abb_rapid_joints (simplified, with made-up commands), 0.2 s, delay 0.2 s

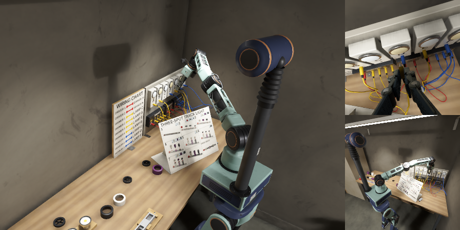R joints 24 71 -61 23 77 84 -58, 716 -356 313, 41 10 -91, 24 -97 0, 10. Torso joints 425. Base. Camera -388 1001 1036, 56 -68 -48, -73 -68 10
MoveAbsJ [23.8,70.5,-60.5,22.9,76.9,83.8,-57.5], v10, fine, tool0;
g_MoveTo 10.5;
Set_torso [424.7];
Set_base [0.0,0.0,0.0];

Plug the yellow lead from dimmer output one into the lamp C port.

MoveAbsJ [11.1,66.1,-60.5,46.0,75.6,77.1,-67.0], v500, fine, tool0;
g_MoveTo 0.0;
Set_base [-0.1,0.1,0.0];
